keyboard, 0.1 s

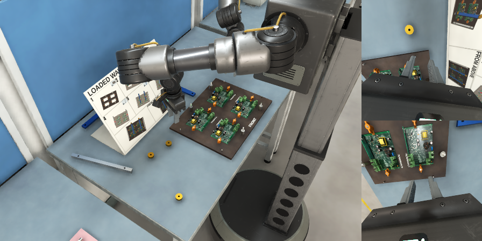R 219 939 1192, 0 100 0, -88 0 47, 34. L -39 958 927, 0 100 0, -55 0 84, 34. Base. Camera 1049, -1 73 69, 100 1 0

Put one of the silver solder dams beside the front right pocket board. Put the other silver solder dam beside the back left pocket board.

R> a21 w16 L> a18 r1 s13 e3
